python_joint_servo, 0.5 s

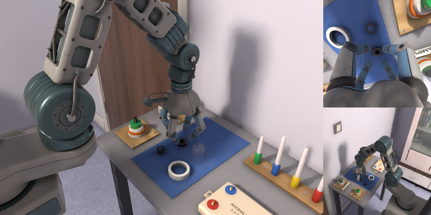R joints 20 -16 22 124 0 34 -24, 534 -81 44, -1 0 -100, 94 33 -1, 46, tips 0 -33 157, 32 0 157, 0 32 158, -32 0 157. Torso joints 524. Camera 75 -551 591, 52 64 -56, 75 -66 -4
arm.servo_j([0.348, -0.274, 0.379, 2.168, 0.002, 0.601, -0.412])
arm.gripper.move(0.046)
arm.move_thumb(0.000, -0.033, 0.157)
arm.move_index(0.032, 0.000, 0.157)
arm.move_middle(0.000, 0.032, 0.158)
arm.move_ring(-0.032, 0.000, 0.157)
torso.move(0.524)

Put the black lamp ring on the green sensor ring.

arm.servo_j([0.350, -0.276, 0.410, 2.167, 0.003, 0.569, -0.426])
arm.move_middle(0.000, 0.032, 0.157)
